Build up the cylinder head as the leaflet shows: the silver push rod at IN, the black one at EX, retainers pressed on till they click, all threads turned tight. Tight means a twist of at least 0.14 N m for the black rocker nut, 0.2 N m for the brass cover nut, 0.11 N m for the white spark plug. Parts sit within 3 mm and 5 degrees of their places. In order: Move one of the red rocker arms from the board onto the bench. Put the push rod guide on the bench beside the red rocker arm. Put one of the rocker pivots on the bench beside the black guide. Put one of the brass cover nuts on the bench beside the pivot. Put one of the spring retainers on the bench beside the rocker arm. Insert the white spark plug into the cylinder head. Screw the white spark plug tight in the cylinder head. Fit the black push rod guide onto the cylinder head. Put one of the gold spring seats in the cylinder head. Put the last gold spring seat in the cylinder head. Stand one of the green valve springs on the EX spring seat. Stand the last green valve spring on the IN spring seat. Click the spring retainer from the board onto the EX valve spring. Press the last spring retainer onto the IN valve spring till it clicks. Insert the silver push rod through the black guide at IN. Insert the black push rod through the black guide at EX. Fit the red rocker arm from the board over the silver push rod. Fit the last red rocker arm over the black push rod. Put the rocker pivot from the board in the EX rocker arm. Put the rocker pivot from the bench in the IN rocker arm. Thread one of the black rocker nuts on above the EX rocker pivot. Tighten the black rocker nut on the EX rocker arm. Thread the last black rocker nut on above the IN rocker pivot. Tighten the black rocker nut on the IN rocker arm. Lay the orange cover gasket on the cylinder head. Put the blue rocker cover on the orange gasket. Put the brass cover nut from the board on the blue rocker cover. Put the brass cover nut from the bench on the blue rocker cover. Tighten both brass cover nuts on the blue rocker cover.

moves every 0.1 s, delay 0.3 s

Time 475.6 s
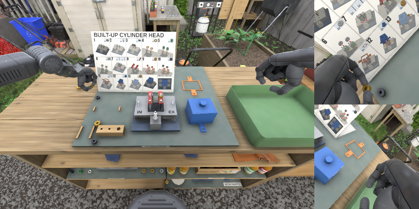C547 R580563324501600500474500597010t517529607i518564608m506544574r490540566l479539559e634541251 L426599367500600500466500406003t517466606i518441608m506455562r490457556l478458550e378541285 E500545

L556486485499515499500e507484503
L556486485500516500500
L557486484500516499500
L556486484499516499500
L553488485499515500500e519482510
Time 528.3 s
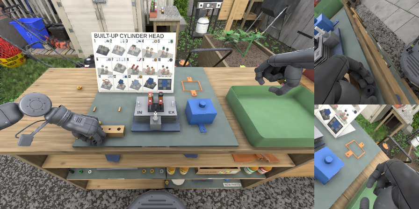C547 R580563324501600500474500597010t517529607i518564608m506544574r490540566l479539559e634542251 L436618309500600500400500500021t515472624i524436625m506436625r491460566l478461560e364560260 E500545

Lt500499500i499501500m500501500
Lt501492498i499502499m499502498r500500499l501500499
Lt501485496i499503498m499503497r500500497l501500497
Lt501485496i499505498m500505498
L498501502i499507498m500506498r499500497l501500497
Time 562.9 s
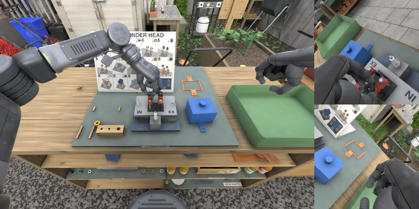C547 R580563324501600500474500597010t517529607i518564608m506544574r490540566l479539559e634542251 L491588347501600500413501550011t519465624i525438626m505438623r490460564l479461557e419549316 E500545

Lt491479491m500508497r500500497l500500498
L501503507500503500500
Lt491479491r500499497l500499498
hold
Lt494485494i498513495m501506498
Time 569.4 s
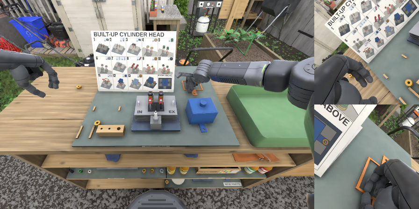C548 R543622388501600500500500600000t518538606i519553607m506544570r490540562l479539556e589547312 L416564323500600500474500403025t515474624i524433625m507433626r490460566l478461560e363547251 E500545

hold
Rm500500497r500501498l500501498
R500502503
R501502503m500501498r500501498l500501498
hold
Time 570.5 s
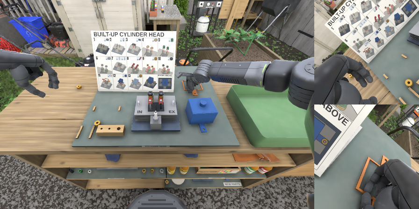C548 R543622388501600500500500600000t517538606i519553608m507545563r490543556l478542551e589547312 L416564323500600500474500403025t515474624i524433625m507433626r490460566l478461560e363547251 E500545

R507503500500488499500
R510503498500483499500
R512503498499480500500
R512503499499478500500
R512503500499478500500
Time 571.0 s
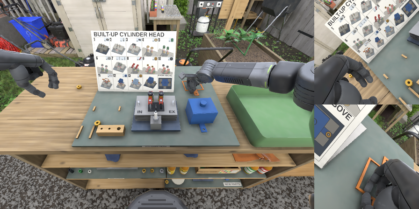C548 R546622387501600501483499598000t517538606i519553608m507545563r490543556l478542551e593548310 L416564323500600500474500403025t515474624i524433625m507433626r490460566l478461560e363547251 E500545

R513503501499478499500e525499483
R514503501499478499500e524502483
R514503502499477500500e522505484
R515503503500476500500
R514503504500476499500
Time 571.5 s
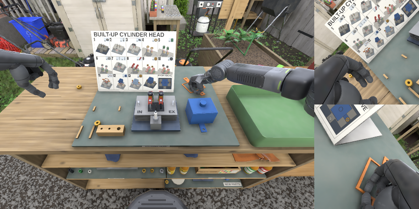C548 R551622385501600500446500584000t517538606i519553608m507545563r490543556l478542551e600554306 L416564323500600500474500403025t515474624i524433625m507433626r490460566l478461560e363547251 E500545

R513503505499477499500
R511503506499480499500
R509503506500486499500
R506503506500492499500
hold
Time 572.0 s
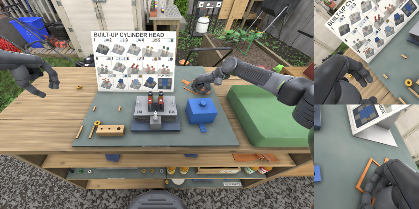C548 R558622384500600500417500556000t518538606i519553608m507545563r490543556l478542551e599562306 L416564323500600500474500403025t515474624i524433625m507433626r490460566l478461560e362547251 E500545

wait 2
Rt500502499i500498499
R502502505t500499500i500499500
Ri500501500
R501501506t500498500i500502500
R501498506t500497500i500503500
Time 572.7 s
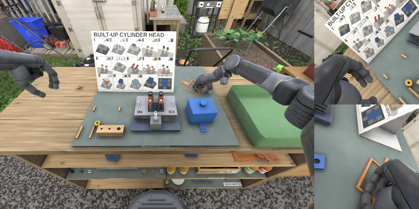C548 R559622384501600500413500550000t518538606i519553608m507545563r490543556l478542551e598563307 L416564323500600500474500403025t515474624i524433625m507433626r490460566l478461560e363547251 E500545

R500493506t500496500i499505500m500500501r500499501l500500501
R501484505500502500500t500493501i499509500m500499505r500498504l500499504
R501477505500505500500t500499500i499504500m500500506l500499503e526473483
R503477506500515500500t500495500i499507500m500500506r500499506l501498505
R505482507500525500500t500491501i499510500m500500506l501500503
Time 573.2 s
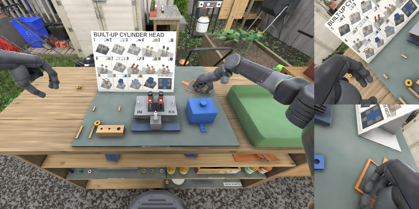C548 R559621384501600500413501550001t517535606i519556608m507545563r490543556l478542551e598562307 L416564323500600500474500403025t515474624i524433625m507433626r490460566l478461560e362547251 E500545

R506491507500531500500t499489500i499511500m500500502r500500504l500501503e528465478
R506496507500534500500m500499503l500500502e522459479
R506500506500535500500r500500502e515462484
R506499507500535500500e511467486
R505500506500535500500l501500501e509478488 Le498506485
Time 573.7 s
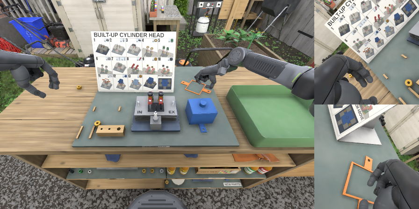C548 R561610385501600500439500579021t517522607i517572608m507544572r490541564l478541557e604548303 L416564323500600500474500403025t515474624i524433625m507433626r490460566l478461560e362547251 E500545

R506500506500539500500r500499501l501500501e508491491
R507498508500543500500e503492496
R507499509500544500500l500499501
R506504507500541499500
R505509506500532499500
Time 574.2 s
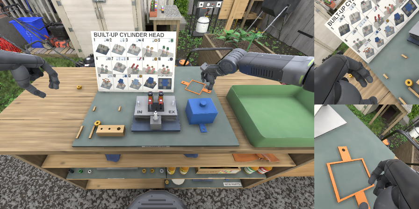C547 R564610386500600500501500600022t516521606i517573608m507543574r490540566l479540559e602543304 L416564324500600500474500403025t515474624i524433625m507433626r490460566l478461560e362547251 E500545

R503514505500521499500
R502514504500511499500
R500511503
R500508503
hold
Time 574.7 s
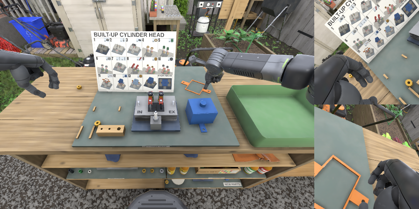C548 R567612388500600500553500585022t516521606i517573608m507543574r490540566l478539560e595545308 L416564323500600500474500403025t515474624i524433625m507433626r490460566l478461560e363547251 E500545

hold
hold
R499507504499499500500
R499512504499498500500
R500518503e513496492
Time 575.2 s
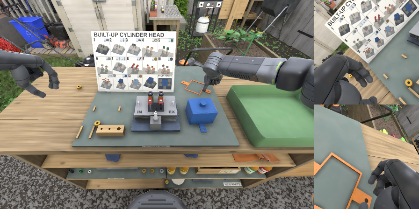C548 R567615388501600500555499583022t516521606i517573608m507543574r490540566l478539560e594546309 L416564323500600500474500403025t515474624i524433625m507433626r490460566l478461560e363547251 E500545

R500519503e512494492
R500516503
R500511504
hold
R499505503
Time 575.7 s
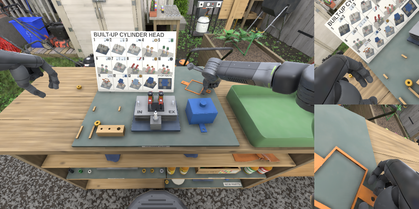C548 R567622388501600500554500584022t516521606i517573608m507543574r490540566l478539560e593549310 L416564323500600500474500403025t515474624i524433625m507433626r490460566l478461560e362547251 E500545

Rt501503500i500498501
Rt501505500i500496501
hold
R500505503499499500500i500495500
Rt500502500i500496500
R500505502i500496500
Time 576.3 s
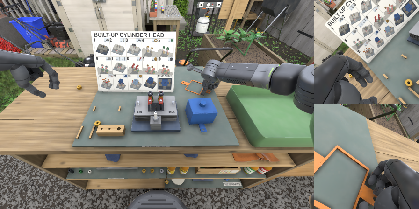C547 R567623388501600500554499584018t517524606i517571607m507543574r490540566l478539560e593549310 L416564324500600500474500403025t515474624i524433625m507433626r490460566l478461560e363547251 E500545

Rt500502501i500496501
Rt500503501i500496501
Rt500504501i500496501
Rt500501499i500499499
Rt500503498i500497498m500500498r500501498l501500498
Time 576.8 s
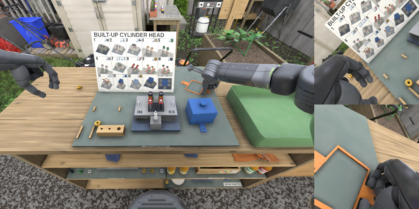C547 R567623388501600500553500585013t517527606i518565607m507543574r490540566l478539560e593550310 L416564324500600500474500403025t515474624i524433625m507433626r490460566l478461560e363547251 E500545

R500503503t501504498i501496498m500500497r500500497
R500500503i501495499r500500497l501500497
Rt500504499m500500497r500500497
Rt500505498i501494498m500500497l500501498
R500501503t500506497i501493497r500501498l500501498
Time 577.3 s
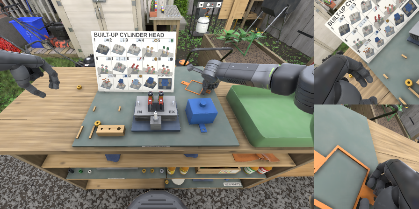C548 R566623388501600500553500585011t518528606i518565607m507543572r490540564l479539558e593549310 L416564324500600500474500403025t515474624i524433625m507433626r490460566l478461560e363547251 E500545

Rt500507497i501492497m500501498r500501498
Rm500501498r500501498l500501498
R500499504500500500500t500508496i501491496m500501498r500501498
R500497504500500501500t500509496i502490495m500500497r500501498l500501498
R499492504501500502500
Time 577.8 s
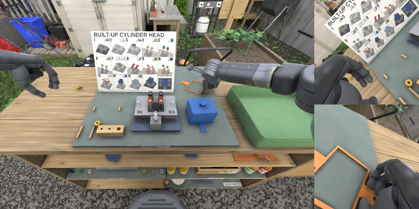C548 R566622388501600500553500585011t518528607i518565608m507544568r490541560l479540555e593549310 L416564323500600500474500403025t515474624i524433625m507433626r490460566l478461560e363547251 E500545

R498488503502500503500t500510496i502489495m500500498r500501498l500501498
R498484504503500505500
R497481505504500508500
R495478506506500511500t501511495m500501499r499501499
R493474507508500513500e529483477
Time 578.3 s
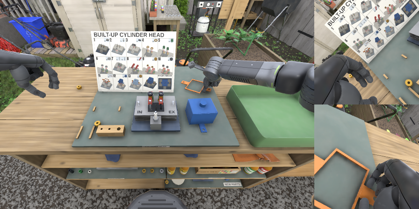C548 R566617388497600503553499585011t517528607i518564608m507544564r490542558l478542552e596547308 L416564323500600500474500403025t515474624i524433625m507433626r490460566l478461560e363547251 E500545

R494472507508500513500e527484478
R494473507506500511500e524485479
R497478506504500506500
R498484503501500502500
R497481499500499501500
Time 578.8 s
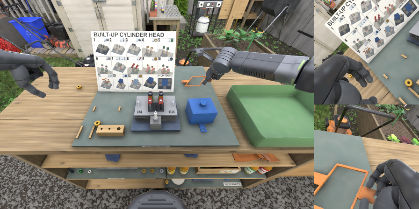C548 R563604390477596515553500585012t518528607i518564608m507545563r489543557l478542551e603543303 L416564323500600500474500403025t515474624i524433625m507433626r490460566l478461560e362547251 E500545

R494476494500498502500
R488476482502494505500
R481479471503491508500
R476485460504488511500e537495460
R470489456505487512500e536497458
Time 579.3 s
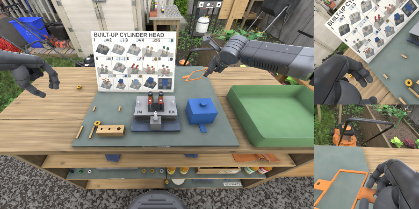C548 R560591388471594517551500586012t518528607i518564608m507545563r489543557l478542551e608539298 L416564323500600500474500403025t515474624i524433625m507433626r490460566l478461560e363547251 E500545

R464492457505486513500
R459492463504486513500
R453491469502485514500
R450492473501485514500
R449492476502485514500e506502493
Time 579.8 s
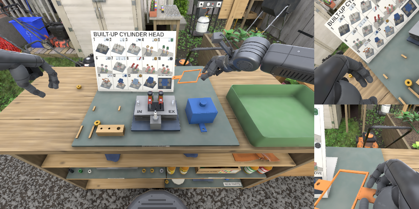C548 R544583366449584517531500595012t518528607i518564608m507545563r489543557l478542551e619540286 L416563323500600500474500403025t515474624i524433625m507433626r490460566l478461560e362547251 E500545

R450493477502486514500e502500497
R457500481501488512500
R468510486500491509500
R481516493500495506500
R492519498500498503500
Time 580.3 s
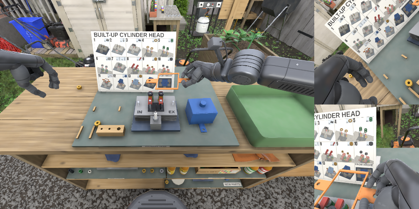C547 R520578352429570506508500600012t518528607i518564608m507545563r489543557l478542551e618542288 L416564324500600500474500403025t515474624i524433625m507433626r490460566l478461560e362547251 E500545

R498516501
R500511502
R500506503
hold
hold
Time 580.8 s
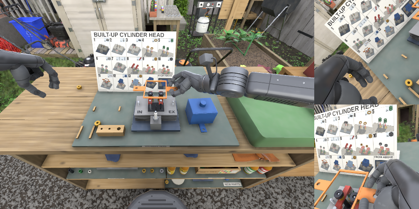C547 R511585347422563500500500600012t518528607i518564608m507545563r489543557l478542551e617549291 L416564324500600500474500403025t515474624i524433625m507433626r490460566l478461560e363547251 E500545

hold
R500502502500498500500
R500504503500497500500
R500508503500497500500
R499511502500497499500
R499515502500498498500
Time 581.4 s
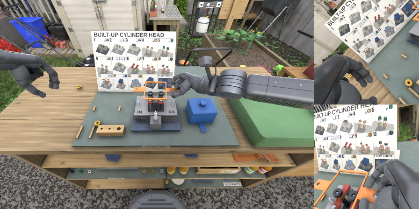C547 R511586347422563499499500600012t518528607i518564608m507545563r489543557l478542551e617549291 L416564324500600500474500403025t515474624i524433625m507433626r490460566l478461560e363547251 E500545

R500518502500499497500
R500519502500500497500
R499518503500500497500e504504495
R499515503499500497500e504502495
R500512502e507503492
